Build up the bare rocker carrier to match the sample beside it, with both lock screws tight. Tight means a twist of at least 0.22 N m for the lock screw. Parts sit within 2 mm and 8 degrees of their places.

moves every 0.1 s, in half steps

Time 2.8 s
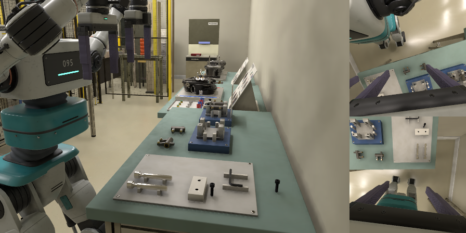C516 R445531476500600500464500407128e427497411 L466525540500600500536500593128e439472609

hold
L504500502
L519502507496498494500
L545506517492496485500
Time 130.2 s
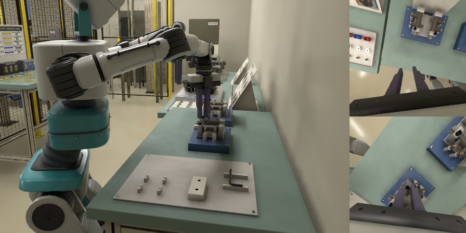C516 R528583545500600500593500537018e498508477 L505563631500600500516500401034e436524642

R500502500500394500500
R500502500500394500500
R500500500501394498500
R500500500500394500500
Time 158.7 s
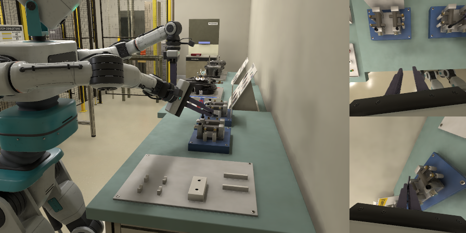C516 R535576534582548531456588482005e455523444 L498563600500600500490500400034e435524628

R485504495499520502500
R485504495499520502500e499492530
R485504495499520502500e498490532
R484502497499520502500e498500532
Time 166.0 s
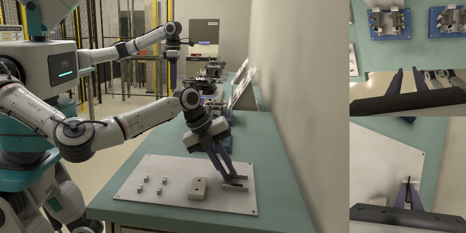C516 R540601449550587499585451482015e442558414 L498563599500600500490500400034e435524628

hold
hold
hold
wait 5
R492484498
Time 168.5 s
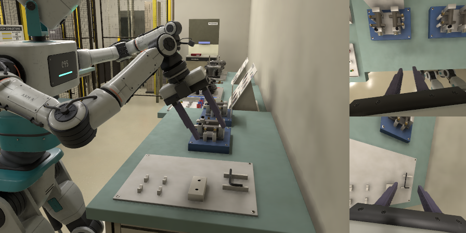C516 R525567451550587500585451482070e443547408 L498563599500600500490500400034e435524628

hold
hold
hold
hold
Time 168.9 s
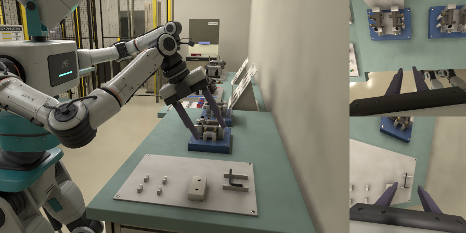C516 R525567451550587500585451482070e443547408 L498563599500600500490500400034e435524628

done
